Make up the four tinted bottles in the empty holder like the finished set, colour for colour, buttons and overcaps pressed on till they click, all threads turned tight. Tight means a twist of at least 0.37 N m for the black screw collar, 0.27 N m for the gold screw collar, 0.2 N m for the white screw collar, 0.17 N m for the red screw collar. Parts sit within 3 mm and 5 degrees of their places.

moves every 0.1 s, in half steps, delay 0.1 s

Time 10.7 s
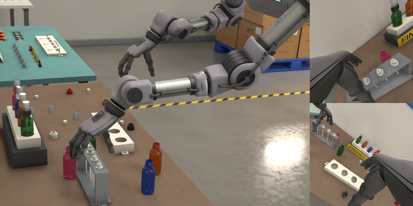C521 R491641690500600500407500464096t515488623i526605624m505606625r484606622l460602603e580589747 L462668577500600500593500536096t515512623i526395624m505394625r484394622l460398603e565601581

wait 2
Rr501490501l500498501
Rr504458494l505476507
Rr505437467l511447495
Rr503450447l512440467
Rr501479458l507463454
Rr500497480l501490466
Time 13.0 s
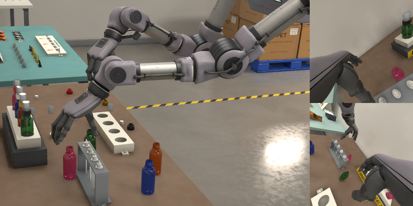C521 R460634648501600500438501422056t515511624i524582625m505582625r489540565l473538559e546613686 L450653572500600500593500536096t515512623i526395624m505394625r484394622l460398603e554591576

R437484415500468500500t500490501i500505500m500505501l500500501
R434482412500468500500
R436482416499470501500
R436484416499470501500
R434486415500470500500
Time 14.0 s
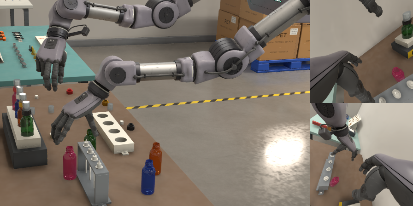C521 R430626607500600500484500401057t515511625i524583625m505583625r489540566l473538559e508574651 L450653572500600500593500536096t515512623i526395624m505394625r484394622l460398603e554591576

R500500500500500500500
hold
hold
hold
hold
Lr501511501l500502501
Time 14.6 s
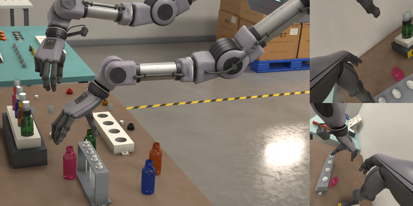C521 R429626607500600500485500401057t515511625i524583625m505583625r489540566l473538559e507573651 L450653572500600500593500536096t515512623i526395624m505394625r484394622l460398603e554591576

Lr504542494l505524507
Lr505563467l511553495
Lr503550447l512560467
Lr501521458l507537454
Lr500503480l501510466
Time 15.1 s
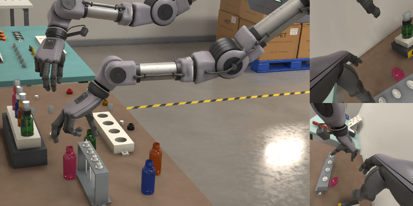C521 R429626607500600500485500401057t515511625i524583625m505583625r489540566l473538559e507573651 L450653572500600500593500536096t515512623i526395624m505394625r489460580l473461586e554591576

Lr500501493l499498485
Lr500500495l500499494
L499500499
L498502496500496503500
L497504489502490507500
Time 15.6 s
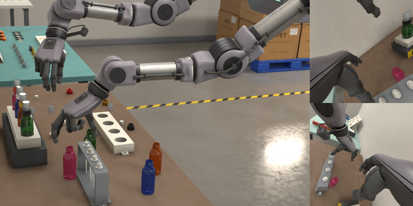C521 R429626607500600500485500401057t515511625i524583625m505583625r489540566l473538559e507573651 L450653572500600500593500537096t515512623i526395624m505394625r489460567l473462560e554591576

L496506480505486510500
L496506472506482514500
L496506463506476520500
L496508458509472525500
L497506451512468531500
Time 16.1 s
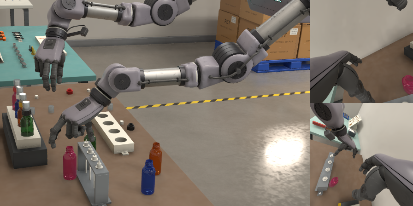C521 R429626607500600500485500401057t515511625i524583625m505583625r489540566l473538559e507573651 L448654565486599504584510553096t515512623i526395624m505394625r489460566l473462560e557594575

L499504445514466535500
L502502442516466536500
L505496439519468542500
L510492439520470546500
L515490443523472549500
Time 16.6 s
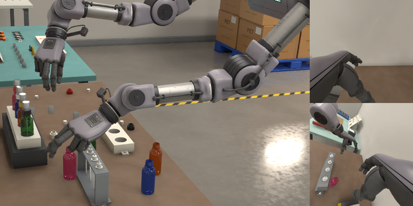C521 R429626607500600500485500401057t515511625i524583625m505583625r489540566l473538559e507573651 L447654549451587509558525578096t515512623i526395624m505394625r489460566l473462560e565601570

L519484444527476553500
L526478448529482554500
L531466449525490556500
L531446449516504559500
L529426456502522559500
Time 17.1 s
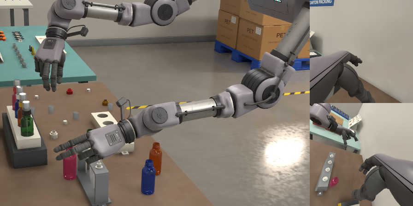C521 R429626607500600500485500401057t515511625i524583625m505583625r489540566l473538559e507573651 L453645535414548515531527591096t515512623i526395624m505394625r489460566l473462560e578608565

L534422472495536553500
L545430493493548543500
L554448512495556528500
L563470523499560516500
L570488527500562503500
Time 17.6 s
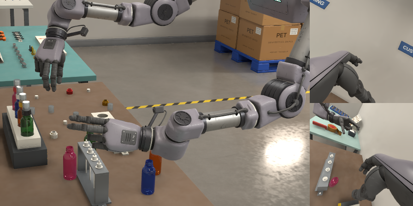C521 R429626607500600500485500401057t515511625i524583625m505583625r489540566l473538559e507573651 L465627534415515551552544573096t515512623i526395624m505394625r489460566l473462560e590611554

L577504525501562490500
L579516521502558480500
L581524515500552473500
L580528508499544469500
L575528504500538467500
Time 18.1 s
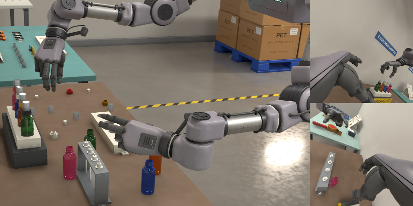C521 R429626607500600500485500401057t515511625i524583625m505583625r489540566l473538559e507573651 L488631541456525586588532535096t515512623i526395624m505394625r489460566l473462560e600610544

L568526500500532467500
L559522495499524469500
L551518492498520473500
L537514493498514479500
L523508496499508486500
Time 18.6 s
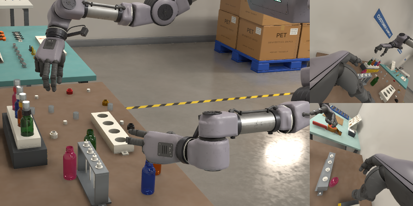C521 R429626606500600500485500401057t515511625i524583625m505583625r489540566l473538559e507573651 L506638541487533593599505512096t515512623i526395624m505394625r489460566l473462560e606608538

L513504498500504492500
L504502498500502497500
hold
hold
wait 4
Re500512500 L500498500e504510498
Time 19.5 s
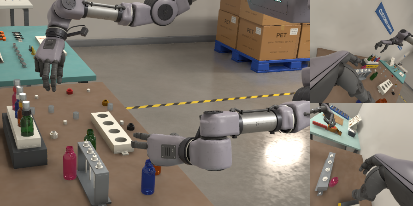C521 R429626607500600500485500401057t515511625i524583625m505583625r489540566l473538559e507573651 L509639540491534594600500509096t515512623i526395624m505394625r489460566l473462560e606608537

Le506514497
Re500518500 Le506516497
Re500516500 Le506516497
R500498500e500520500 Le507518495
Re500520500 Le507520495
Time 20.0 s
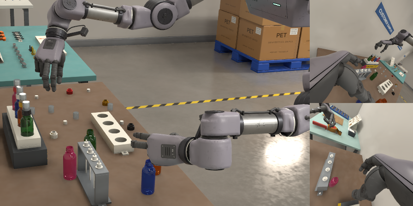C521 R429626607500600500485500401057t515511625i524583625m505583625r489540566l473538559e507577651 L509639540491534594600500509096t515512623i526395624m505394625r489460566l473462560e608611536

Re500524500 Le507522493
Re499524499 Le507524493
Re499526499 Le507526493
Re499526499 Le508528491
Re496528499 Le507530490
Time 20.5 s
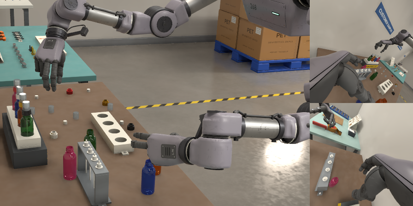C521 R429626607500600500485500401057t515511625i524583625m505583625r489540566l473538559e507583651 L509639540491534594600500509096t515512623i526395624m505394625r489460566l473462560e609617534

Re496528499 L500498500e507530490
Re496528499 Le505532488
Re496530499 Le507532487
Re494528497 Le505532488
Re494526497 Le504532487
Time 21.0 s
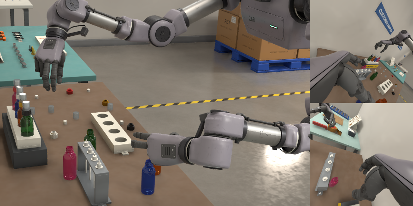C521 R429626607500600500485500401057t515511625i524583625m505583625r489540566l473538559e506591650 L509639540491534594600500509096t515512623i526395624m505394625r489460566l473462560e611626531

Re494526497 Le504532487
Re494526497 Le502532486
Re494524497 Le502530486
Re494522497 Le501528487
Re494522497 Le499528486
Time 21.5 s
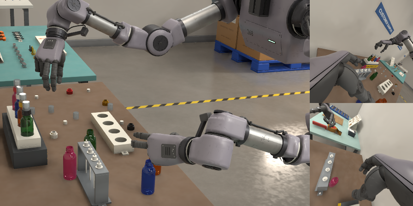C521 R429626607500600500485500401057t515511625i524583625m505583625r489540566l473538559e504599650 L509639540491534594600500509096t515512623i526395624m505394625r489460566l473462560e613635528

Re493520499 Le499528486
Re493520499 Le499528486
Re493520499 Le499528486
Re491520497 Le498528485
Re491520497 Le498530485
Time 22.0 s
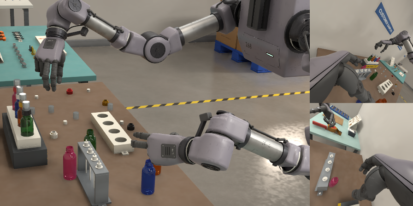C521 R429626607500600500485500401057t515511625i524583625m505583625r489540566l473538559e503605649 L509639540491534594600500509096t515512623i526395624m505394625r489460566l473462560e613642524

Re491518497 Le495530485
Re491518497 Le495528485
Re493516499 Le495528485
Re493516499 Le495528485
Re494514497 Le494528486
